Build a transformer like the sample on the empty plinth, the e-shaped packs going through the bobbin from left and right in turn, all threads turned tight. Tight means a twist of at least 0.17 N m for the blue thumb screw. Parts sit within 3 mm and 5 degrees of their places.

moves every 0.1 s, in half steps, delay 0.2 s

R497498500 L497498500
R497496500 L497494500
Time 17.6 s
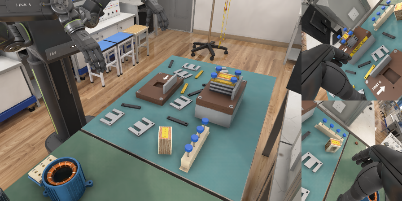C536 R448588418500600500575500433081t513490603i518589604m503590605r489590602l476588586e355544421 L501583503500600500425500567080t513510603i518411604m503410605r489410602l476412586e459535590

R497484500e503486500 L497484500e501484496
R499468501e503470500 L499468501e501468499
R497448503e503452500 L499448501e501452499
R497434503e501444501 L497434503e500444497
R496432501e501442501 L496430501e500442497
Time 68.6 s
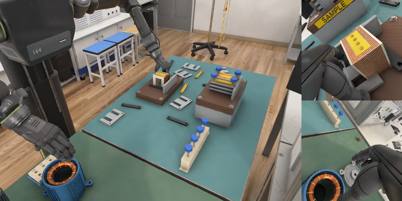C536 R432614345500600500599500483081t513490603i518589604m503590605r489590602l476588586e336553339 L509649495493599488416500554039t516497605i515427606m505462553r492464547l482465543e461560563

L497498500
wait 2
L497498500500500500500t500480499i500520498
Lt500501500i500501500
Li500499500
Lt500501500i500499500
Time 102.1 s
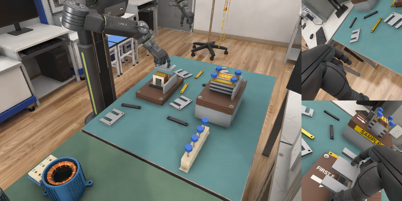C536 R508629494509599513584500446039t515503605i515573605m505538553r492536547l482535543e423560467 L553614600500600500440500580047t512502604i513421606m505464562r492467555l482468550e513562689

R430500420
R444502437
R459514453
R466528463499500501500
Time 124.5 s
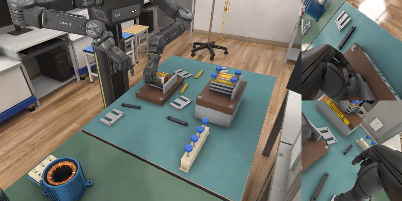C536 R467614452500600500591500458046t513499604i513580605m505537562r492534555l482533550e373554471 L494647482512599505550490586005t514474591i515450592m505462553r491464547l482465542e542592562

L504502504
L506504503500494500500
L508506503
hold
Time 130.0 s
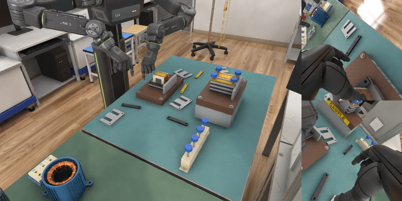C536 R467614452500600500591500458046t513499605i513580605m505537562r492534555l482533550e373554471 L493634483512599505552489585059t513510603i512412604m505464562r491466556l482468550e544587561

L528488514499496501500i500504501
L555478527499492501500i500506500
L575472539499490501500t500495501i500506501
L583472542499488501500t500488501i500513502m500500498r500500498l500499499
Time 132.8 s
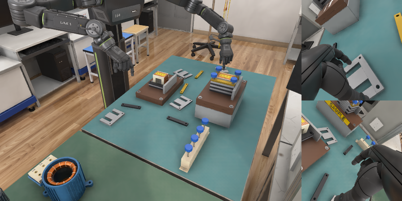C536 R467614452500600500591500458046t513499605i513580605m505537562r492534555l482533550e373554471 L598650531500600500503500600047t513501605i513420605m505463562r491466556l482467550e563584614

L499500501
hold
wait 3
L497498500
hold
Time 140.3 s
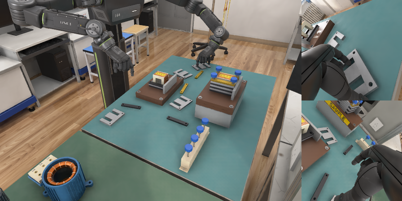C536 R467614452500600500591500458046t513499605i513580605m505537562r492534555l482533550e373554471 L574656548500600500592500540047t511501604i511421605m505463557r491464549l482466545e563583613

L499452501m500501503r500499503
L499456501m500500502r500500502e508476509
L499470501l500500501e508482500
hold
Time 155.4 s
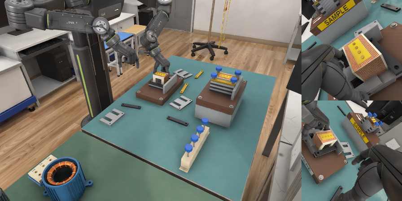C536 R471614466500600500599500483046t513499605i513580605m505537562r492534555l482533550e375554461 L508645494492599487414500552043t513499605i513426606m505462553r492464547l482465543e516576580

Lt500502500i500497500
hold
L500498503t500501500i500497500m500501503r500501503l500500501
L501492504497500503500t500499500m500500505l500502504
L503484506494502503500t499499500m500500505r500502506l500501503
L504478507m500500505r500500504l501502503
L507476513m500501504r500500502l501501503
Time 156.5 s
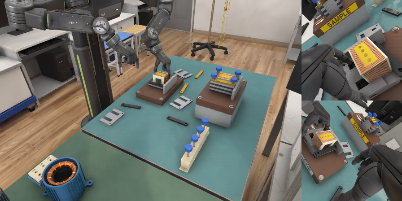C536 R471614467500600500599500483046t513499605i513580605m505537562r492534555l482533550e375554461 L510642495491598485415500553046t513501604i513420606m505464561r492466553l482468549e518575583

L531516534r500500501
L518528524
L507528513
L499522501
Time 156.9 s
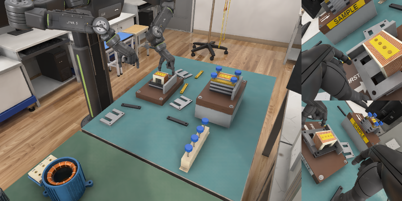C536 R471614467500600500599500483046t513499605i513580605m505537562r492534555l482533550e375554461 L515642501491598485415500553047t513501604i512420605m505463562r492466555l482468550e522574589

L493512493
L489506486
L486500480
L485498479
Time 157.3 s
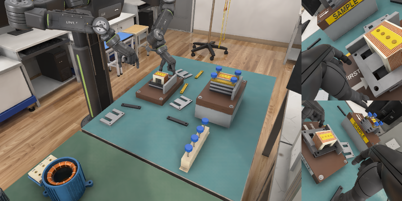C536 R471614466500600500599500483046t513499605i513580605m505537562r492534555l482533550e375554461 L516647502491598485415500553047t513501604i512420605m505463562r492466555l482468550e521576589

L485498479
L486498480
L486498483i501500500
L489498486
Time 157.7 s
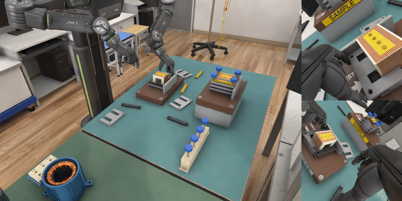C536 R471614467500600500599500483046t513499604i513580605m505537562r492534555l482533550e375554461 L514647499491598485415500553047t512501604i512420605m505463562r492466555l482468550e519577586

L490498490
L494498494
hold
hold
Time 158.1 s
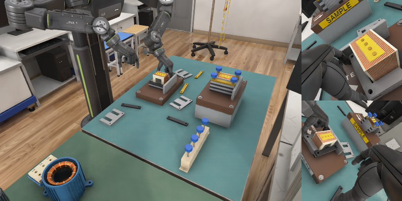C536 R471614466500600500599500483046t513499605i513580605m505537562r492534555l482533550e375554461 L512647496491598485415500553047t512501604i513420605m505463562r492466555l482468550e517578584

L501498507e503492500
L506494514t501500500
L507488518
L507478521
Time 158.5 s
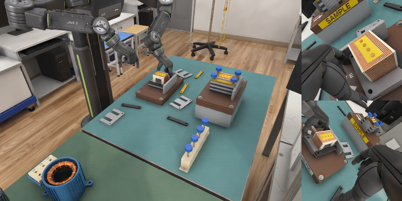C536 R471614467500600500599500483046t513499605i513580605m505537562r492534555l482533550e375554461 L512647496491598485415500553047t512501604i513420605m505463562r492466555l482468550e517577583

L504460521
L503442523
L501428524
L500422523e521456519
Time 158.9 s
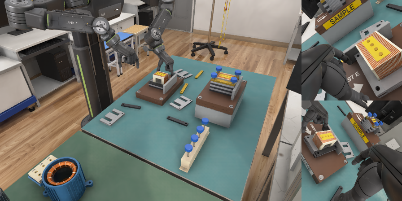C536 R471614467500600500599500483046t513499605i513580605m505537562r492534555l482533550e375554461 L513643498491598485415500553046t513501604i513420605m505463562r492466555l482468550e519575586

L498434521e517458514
L498450516
L500472511
hold
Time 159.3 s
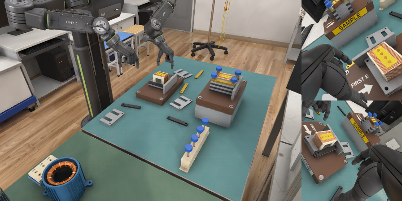C536 R471614467500600500599500483046t513499605i513580605m505537562r492534555l482533550e375554461 L513632501491598485415500553046t513501604i513420605m505463562r492466555l482468550e523569589

L499494504
hold
hold
hold
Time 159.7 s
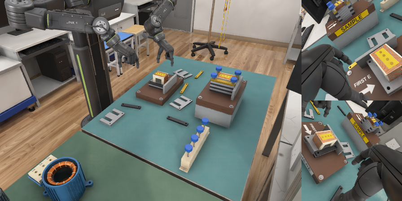C536 R471614466500600500599500483046t513499605i513580605m505537562r492534555l482533550e375554461 L513630502491598485415500553046t513501604i513420605m505463562r492466555l482468550e524566590

hold
Rt500497500i500503500
Rt500494500i500506500
Rt500492499i500508499
Rt500493499
Ri500503499
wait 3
R499504501500494500500t500508500i500494501 L506496514500502500500
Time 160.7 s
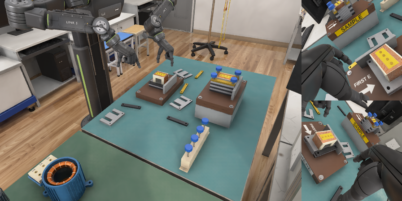C536 R471614466500600500599500483060t513489603i513589604m505537562r492534555l482533550e375554461 L513629502491598485415500553046t513501604i513420605m505463562r492466555l482468550e524566590

R496512499500484500500t500512497i500489497 L510494530501504499500
R490528493500468500500t500515491i500488493 L522488560503506497500
R487542487500450500500t500514487i500490488 L532484589504510499500
R483560480500432500500t500511490i500491489 L544478619506514497500e539464613
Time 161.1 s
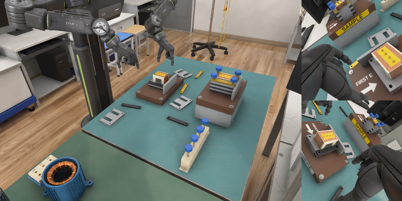C536 R471616466500600500599500488046t513499602i513578605m505537562r492534555l482533550e375554461 L514629504491599486416500554046t513501604i513420605m505463562r492466555l482468550e525566592

R480572474500418500500t500510495i500490494 L551476640507518496500
R479578470499408499500t501509498i501490497 L557472655507520496500
R478582469500404497500t501505499i501494499 L557472660509520494500
R479582470500402497500t500502500i500495500 L558470662509520494500e500458671
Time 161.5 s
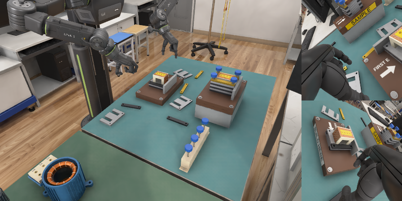C536 R468626463498600500597502524024t513514591i513566592m505537562r492534555l482533550e376555460 L522626522492599489420501560046t513501604i513420605m505463562r492466555l482468550e530562607

R479582473501402496500e586532485 L558472662509520494500e483458671
R479580473501404496500i500498500 L558472662509520494500
R480574474501410496500t500502500 L557472663509520494500
R483568480500424497500t500500499i500498499 L557472663509520494500
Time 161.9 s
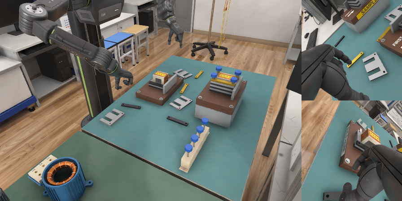C536 R464639457499600500572501570018t514518591i514559592m505537562r492534555l482533550e386559458 L531622547495600493427501568046t513501604i513420605m505463562r492466555l482468550e532556634

R486560486499440499500t500501500i500500499 L557472660507520496500
R490550490499460499500i500501500 L554472649506520494500
R492540494500476500500 L546476632504518496500
R496526499500488500500 L535482601504514496500
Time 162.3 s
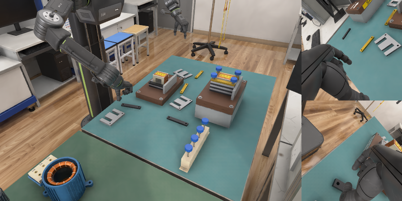C536 R462650454500600501538499592016t513519590i514559591m505537562r492534555l482533550e399565458 L541617572498600498435500576046t513501604i513420605m505463562r492466555l482468550e523552661

R497514500 L525486571
L514492540
L506496520501502499500
L501498507
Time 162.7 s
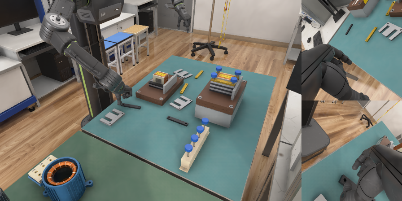C536 R461654454500600501531499595016t513519591i514560592m505537562r492534555l482533550e403569458 L547615588500600500440500580046t513501604i513420605m505463562r492466555l482468550e511553676

hold
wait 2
R500506500
R499514499497500500500
R499524499
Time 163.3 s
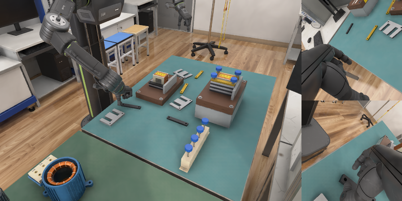C536 R461654453500600501531499595016t513519591i514560592m505537562r492534555l482533550e403569458 L547614590500600500441500581046t513501604i513420605m505463562r492466555l482468550e510554678

R497528500
R499528501
R499524501
R499516501500498500500
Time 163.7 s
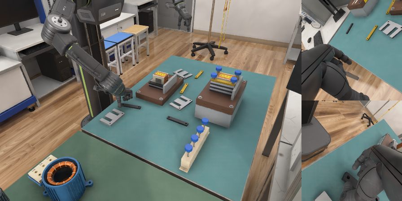C536 R461658453500600500531500595016t513519591i514560592m505537562r492534555l482533550e404571459 L547614590500600500441500581046t513501604i513420605m505463562r492466555l482468550e510554678

hold
hold
Rt501500500
Ri500500501
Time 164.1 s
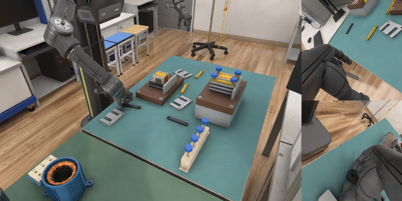C536 R461660453500600500530500595016t513519591i514559591m505537562r492534555l482533550e406573459 L547614590500600500441500581046t513501604i513420605m505463562r492466555l482468550e510554678

hold
Rt501505500i501496501
Ri500496501
Ri500496501
Ri500496501
Rt500501500i501496501
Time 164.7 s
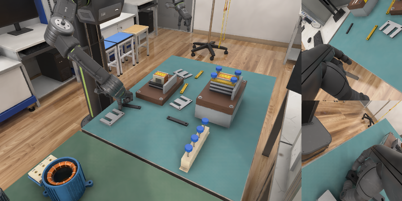C536 R461661453500600500530500595012t515522590i515557591m505537562r492534555l482533550e406573459 L547614590500600500441500581046t513501604i513420605m505463562r492466555l482468550e510554678

Rt500502500i501496501
Rt500503500i500496501
Rt500503500i499500500
Rt500502499i500497499
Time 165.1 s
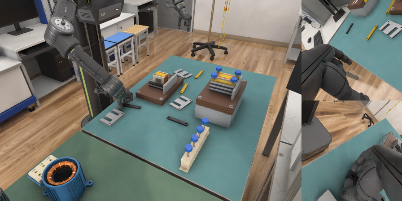C536 R461661453500600500530500595007t515524590i515553591m505537562r492534555l482533550e406573459 L547614590500600500441500581046t513501604i513420605m505463562r492466555l482468550e510554678

Rt501510495i502490495m500500498r500500498l500500498
Rt502516491i503484490m500500497
Rt502517490i503483489r500500497
R497502500t502519490i503482489m500500497l501500498
Rr500500498
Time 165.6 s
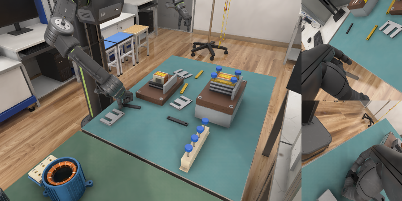C536 R462661453500600500530500595005t515526590i516551591m505537560r492534554l482533548e406573459 L547614590500600500441500581046t513501604i513420605m505463562r492466555l482468550e510554678

R497498500m500500497r500500498l501501498
R497492500r500500498l500500498
R497484500e499486496
R499474501m500500498r500500498l500500498
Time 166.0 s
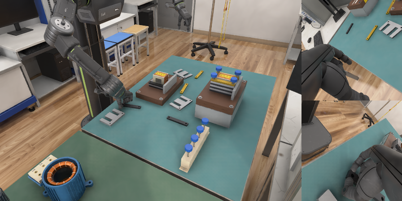C536 R461660453500600500530500595004t515527590i516551591m505537557r492534551l483534546e406573459 L547614590500600500441500581046t513501604i513420605m505463562r492466555l482468550e510554678

R501466504
R506462511500502500500 L497498503
R517460523499504499500t502519489m500501498r499501498l500501499
R531456540497506500500
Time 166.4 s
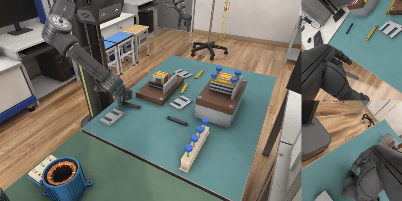C536 R462657453500600500530500595004t515527591i516551592m505537555r492534549l482533544e405570458 L547614589500600500441500581046t513501604i513420605m505463562r492466555l482468550e510554678

R546448558496508499500
R560436578496510499500e504462496
R572428592494512497500e516458496
R579424600494514497500
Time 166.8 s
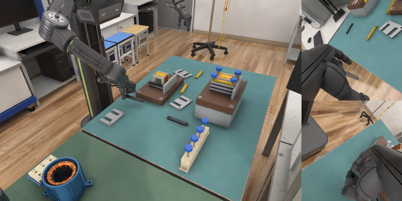C536 R467650459500600498533502594005t515527591i516551592m505538553r491535547l482534543e403567458 L547614589500600500441500581046t513501604i513420605m505463562r492466555l482468550e510554678

R580428601493514499500
R577430598494514497500
R567440585494512497500e545462503
R553450571496510499500
